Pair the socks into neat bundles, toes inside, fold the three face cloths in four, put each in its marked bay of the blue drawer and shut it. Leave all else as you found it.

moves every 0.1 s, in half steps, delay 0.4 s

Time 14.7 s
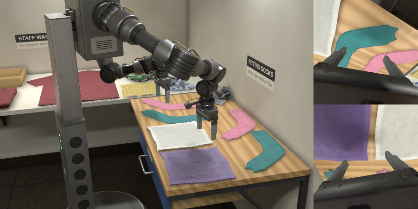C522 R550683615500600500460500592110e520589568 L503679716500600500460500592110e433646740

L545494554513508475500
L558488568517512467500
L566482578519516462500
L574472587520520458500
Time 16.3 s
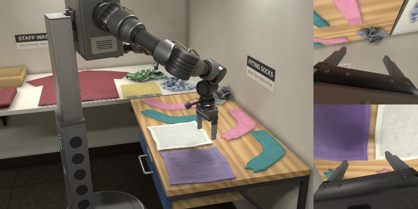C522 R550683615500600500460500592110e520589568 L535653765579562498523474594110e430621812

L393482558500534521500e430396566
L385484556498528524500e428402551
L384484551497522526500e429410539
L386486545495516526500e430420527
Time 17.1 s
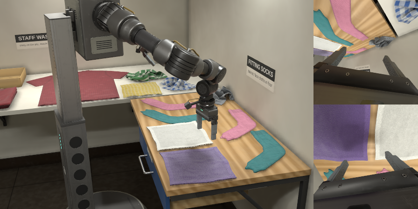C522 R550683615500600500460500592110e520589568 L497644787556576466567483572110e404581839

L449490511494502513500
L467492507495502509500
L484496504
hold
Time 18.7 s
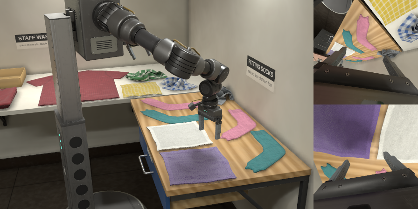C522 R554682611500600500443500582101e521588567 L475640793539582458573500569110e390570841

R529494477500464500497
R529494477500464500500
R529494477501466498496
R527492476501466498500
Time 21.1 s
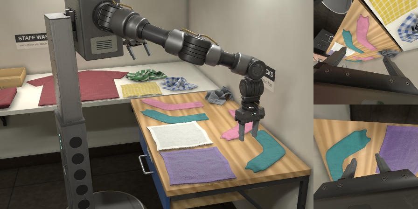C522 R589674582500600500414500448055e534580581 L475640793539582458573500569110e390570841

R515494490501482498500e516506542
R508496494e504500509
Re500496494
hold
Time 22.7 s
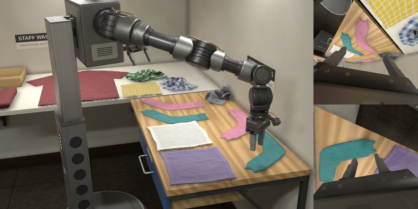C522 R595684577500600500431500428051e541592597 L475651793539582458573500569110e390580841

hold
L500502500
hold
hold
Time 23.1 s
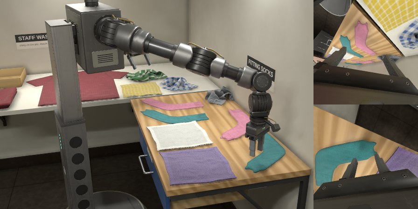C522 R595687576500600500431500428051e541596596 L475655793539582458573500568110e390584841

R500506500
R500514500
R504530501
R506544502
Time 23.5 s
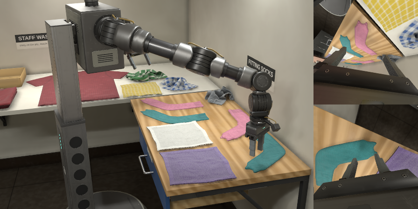C522 R595687577500600500431500428051e540596596 L475655793539582458573500569110e390584841

R505552504
R506554502
R504544501
R502528501
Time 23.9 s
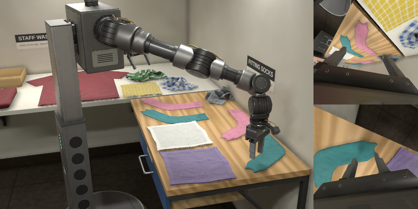C522 R596693577500600500431500428051e541601601 L475655793539582458573500569110e390584841

R502514501
hold
hold
hold
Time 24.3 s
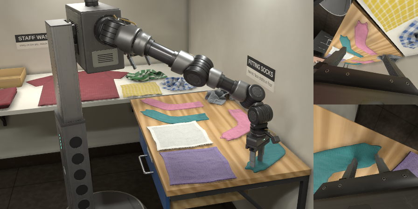C522 R596702577500600500431500428051e539608603 L475655793539582458573500569110e390584841

R501506498
R500512500
R500512500
R500506500500500500497
hold
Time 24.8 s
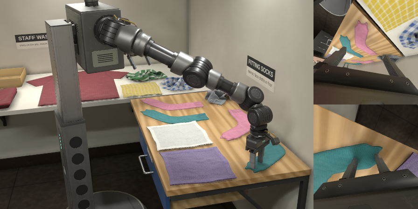C522 R596702577500600500431500428051e538609604 L475655793539582458573500569110e390584841

hold
L502500499
R498506499
hold
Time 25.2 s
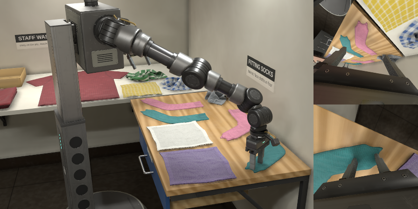C522 R596703577500600500431500428051e538610604 L475655793539582458573500569110e390584841

hold
R498506499499500502494
hold
Re501494496
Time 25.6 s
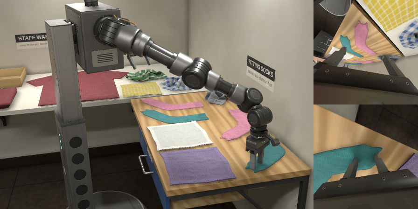C522 R597703577500600500431501428048e538610604 L475655793539582458573500569110e390584841

R498506499500498500497
hold
hold
hold
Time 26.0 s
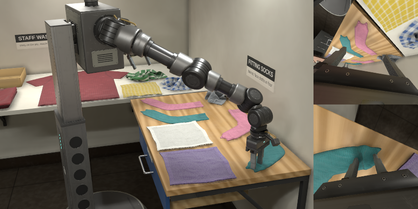C522 R597703577500600500431500428042e538610603 L475655793539582458573500569110e390584841

R498506499499500502494
hold
hold
hold
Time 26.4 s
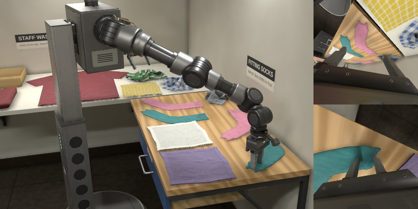C522 R597703577500600500431500427040e538609603 L475655793539582458573500569110e390584841

R498506499498500499492
hold
hold
hold
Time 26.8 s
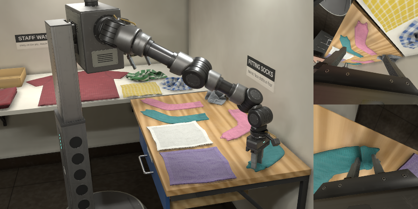C522 R597703577500600500431500427034e538609603 L475655793539582458573500569110e390584841

R498506499499500502492
hold
R498504499500500500497
R498506499500500500500
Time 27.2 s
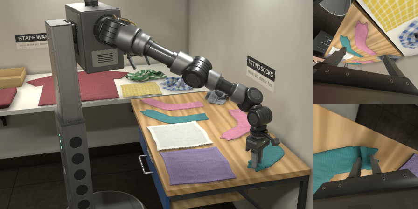C522 R597703577501600500431500427026e538609603 L475655793539582458573500569110e390584841

hold
hold
R498506499499500502494
hold
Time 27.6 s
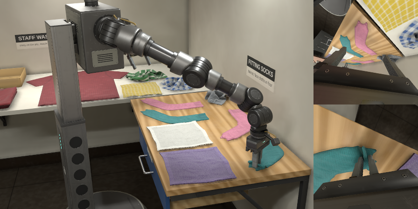C522 R597703577501600500431500427016e538609603 L475655793539582458573500569110e390584841

hold
R498504499500500500500
R498504499500500500495
R498504499500500500495
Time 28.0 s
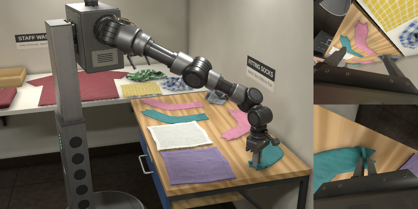C522 R597703577500600500431500427010e538609603 L475655793539582458573500569110e390584841

hold
hold
hold
hold
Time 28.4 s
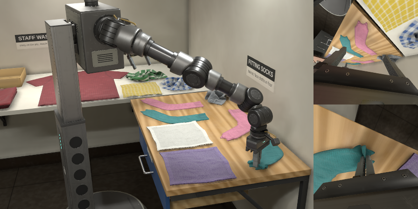C522 R597703577500600500431500427004e538609603 L475655793539582458573500569110e390584841

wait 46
R498498499
R498490499
R499472502
R501454504500502500500
R500446506
R498444508
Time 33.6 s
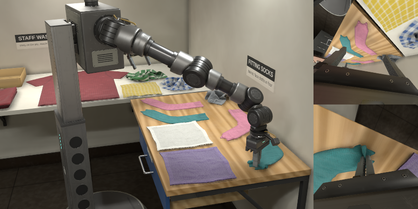C522 R596702577500600500431500428004e539607602 L475655793539582458573500569110e390584841

R498446508
R498446506
R498448506
R500448506
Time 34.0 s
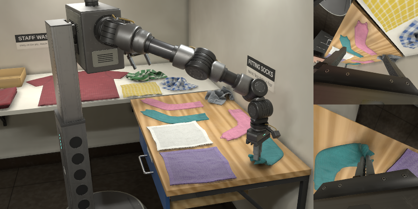C522 R597693579500600500430500428004e541596596 L475655793539582458573500569110e390584841

R501460504500502500500
R499476502
R499490502
hold
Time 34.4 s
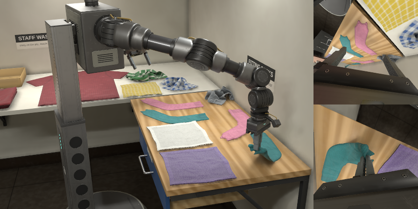C522 R597682580500600500431500428004e540585589 L475655793539582458573500569110e390584841

R500500500
hold
hold
hold
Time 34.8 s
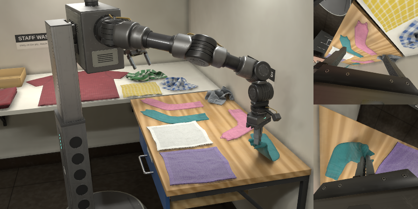C522 R597679580500600500430500429004e540583588 L475655793539582458573500569110e390584841

R501496502
R503488505
R508478508500502500500
R511466513
R515452521499504502500
R518442526499504502500
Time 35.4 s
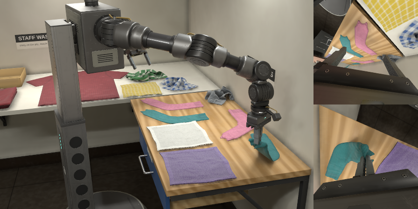C522 R597678581500600500430500429004e540582588 L475655793539582458573500569110e390584841

R520434532500506500500
R519428536500506500500
R517426538500506500500
R515426537500506500500
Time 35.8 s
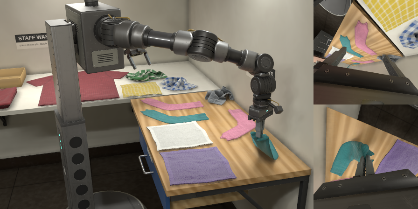C522 R600669584500600500428499430004e542578591 L475655793539582458573500569110e390584841

R514426539500506500500
R512426541500506500500
R509428544500506500500e505454528
R507428543500506500500e504452530
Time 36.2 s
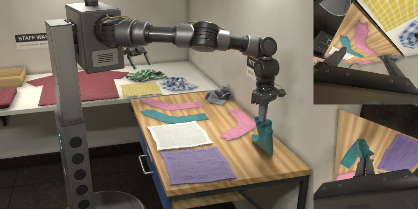C522 R603654592500600500425500434004e544570595 L475655793539582458573500569110e390584841

R502426544499506502500e501446527
R500428544500506500500e499448525
R499428543500506500500e498446529
R499428543500508500500e496448530
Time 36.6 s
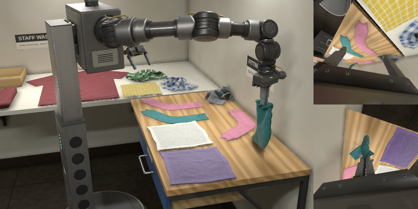C522 R606639600500600500422500437004e545561601 L475655793539582458573500569110e390584841

R497428543500510500500e495446532
R494428544500510500500e493446533
R492428543500510500500e490442535
R491430547500510500500e489444539
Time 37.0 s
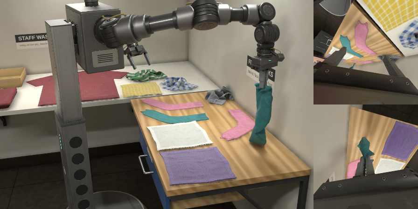C522 R606624609500600500420500441004e544550606 L475655793539582458573500569110e390584841

R490432551502510501500e489448541
R487438555500510500500e487456538
R481452561500510500500e486460527
R475466568499512502500e484466520
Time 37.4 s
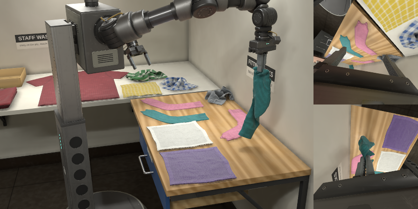C522 R604608619500600500415500447004e542538613 L475655793539582458573500569110e390584841

R469482575501512502500e485470510
R467492576500512500500e489476503
R465500575500510500500e488478505
R464500577500510500500e491482512
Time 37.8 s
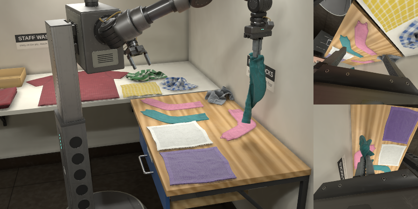C522 R600599632500600499411500454004e539530619 L475655793539582458573500569110e390584841

R464502577502510501500e494488515
R464500577502510501500
R463500575500510500500
R463500575500508500500e494486529
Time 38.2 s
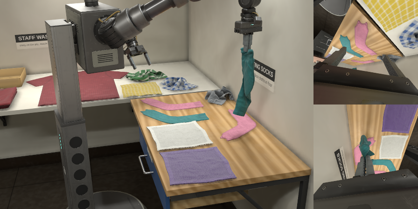C522 R594599646500600499408500460004e537525620 L475655793539582458573500569110e390584841

R461500574500508500500e493486533
R461500574502508501500e495490534
R460500576502508501500
R461502574502508501500
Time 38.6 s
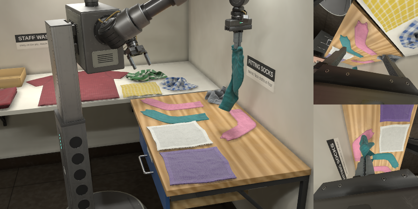C522 R587599662500600499406500466004e536523625 L475655793539582458573500569110e390584841

R459502574500508500500
R457502573500508500500e490488545
R457502575499508502500e487486548
R456502571499508502500e488492544
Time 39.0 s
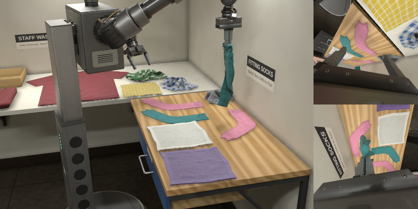C522 R579599677500600500404500472004e535522632 L475655793539582458573500569110e390584841

R459502567500508500500
R463502560502506501500
R470502550502504501500
R475502539500504500500
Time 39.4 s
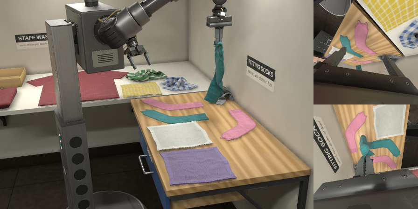C522 R569600694500600499402500478004e534520642 L475655793539582458573500569110e390584841

R482500526
R489500516500502500500
R494500507
hold
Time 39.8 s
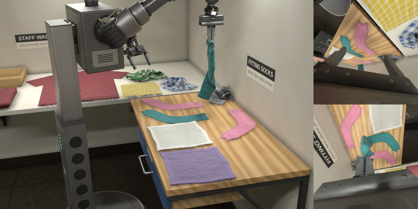C522 R563600703500600500402500481004e532521649 L475655793539582458573500569110e390584841

hold
hold
hold
hold
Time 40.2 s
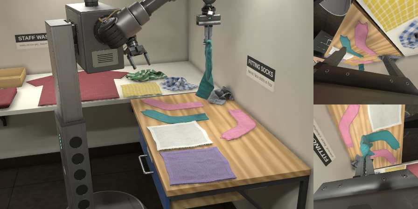C522 R562600705500600499402500482004e532521650 L475655793539582458573500569110e390584841

hold
hold
hold
hold
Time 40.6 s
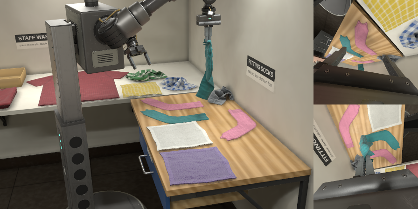C522 R562600705500600500402500482004e532521650 L475655793539582458573500569110e390584841

hold
hold
hold
hold
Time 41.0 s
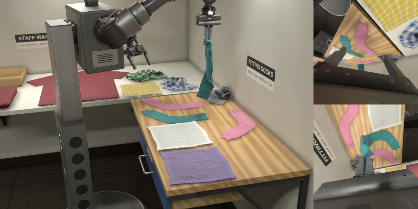C522 R562600705500600500402500482004e532521650 L475655793539582458573500569110e390584841

hold
hold
hold
hold
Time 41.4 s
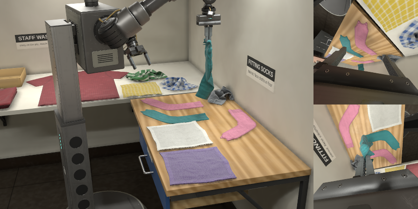C522 R562600705500600500402500482004e532521650 L475655793539582458573500569110e390584841

hold
hold
hold
hold
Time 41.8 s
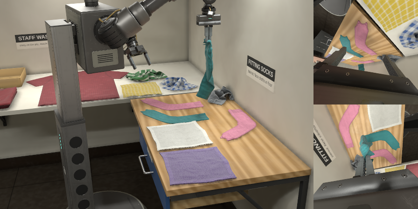C522 R562600705500600500402500482004e532521650 L475655793539582458573500569110e390584841

hold
hold
hold
hold
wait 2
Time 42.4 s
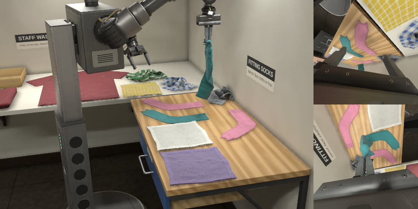C522 R562600705500600500402500482004e532521650 L475655793539582458573500569110e390584841

hold
R500500500500484500500
R500500500500466500500
R500500500500446500500
R500498500500430500500
R501498498502412501500e485478502
